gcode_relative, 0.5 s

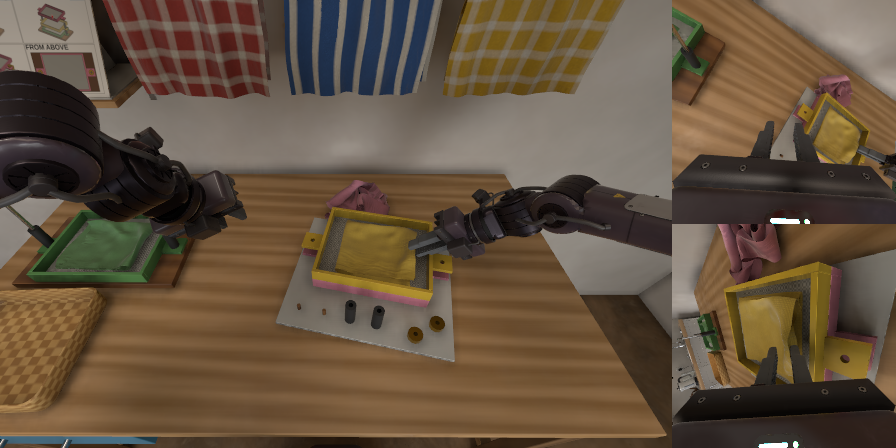R 537 -180 84, 19 68 -71, -11 -70 -70, 18. L 484 179 235, 55 -15 -82, 25 -91 33, 27. Base. Head 0 47. Camera 135 0 595, 68 0 -73, 0 -100 0

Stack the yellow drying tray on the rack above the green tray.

T1 G91 G1 X-12.1 Y-33.8 Z31.4 A-6.0 B-3.8 C-0.5 S21.0
